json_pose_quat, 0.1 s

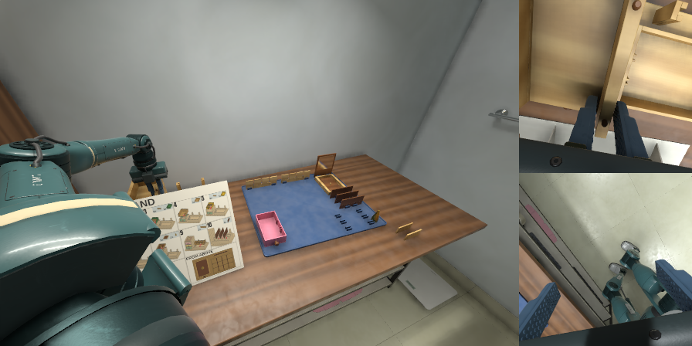R 370 -278 420, -1 -1 -100, -76 -65 1, 110. L 275 728 148, 0 0 -100, 86 -51 0, 20. Base. Head 40 34. Camera 97 57 623, 63 53 -56, 64 -77 0
{"right": {"position": [0.370, -0.278, 0.420], "rotation": [0.004, 0.907, -0.421, -0.001], "gripper": 0.110}, "left": {"position": [0.275, 0.728, 0.148], "rotation": [0.001, -0.868, -0.497, -0.001], "gripper": 0.020}, "base": [0.000, 0.000, 0.000], "head": [0.699, 0.593]}

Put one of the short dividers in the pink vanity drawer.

{"left": {"position": [0.275, 0.728, 0.163], "rotation": [0.002, -0.868, -0.497, -0.002]}}
